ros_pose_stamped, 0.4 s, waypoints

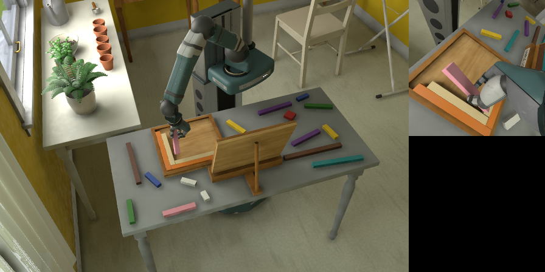R 141 -439 865, -32 -33 -89, 31 85 -43, 10, tips 15 29 124, 15 62 125, 7 45 63. Base. Camera 1311 -1060 2216, -58 39 -72, 60 80 -5
pose: {position: {x: 0.1413, y: -0.4390, z: 0.8650}, orientation: {x: -0.189, y: -0.953, z: 0.198, w: 0.126}}
gripper: {position: 0.0100}
thumb: {thumb_x: 0.0155, thumb_y: 0.0285, thumb_z: 0.1237}
index: {index_x: 0.0153, index_y: 0.0625, index_z: 0.1251}
middle: {middle_x: 0.0069, middle_y: 0.0446, middle_z: 0.0632}
base: {forward: 0.0000, left: 0.0000, turn_left: 0.000}

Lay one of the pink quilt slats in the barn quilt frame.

pose: {position: {x: 0.1432, y: -0.4363, z: 0.8522}, orientation: {x: -0.189, y: -0.950, z: 0.219, w: 0.117}}
gripper: {position: 0.0000}
thumb: {thumb_x: 0.0162, thumb_y: 0.0399, thumb_z: 0.1203}
index: {index_x: 0.0169, index_y: 0.0504, index_z: 0.1212}
middle: {middle_x: 0.0069, middle_y: 0.0447, middle_z: 0.0632}
